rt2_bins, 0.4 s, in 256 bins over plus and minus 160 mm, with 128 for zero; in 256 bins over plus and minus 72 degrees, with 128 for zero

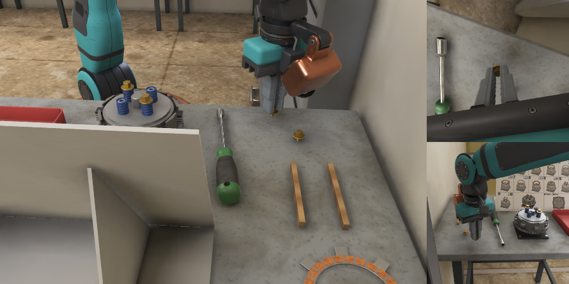R 498 406 39, 0 0 -100, -45 89 0, 9. Camera 1064 285 391, -79 2 -61, 3 100 0

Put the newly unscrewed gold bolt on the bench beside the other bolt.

0 127 128 125 128 128 126 255
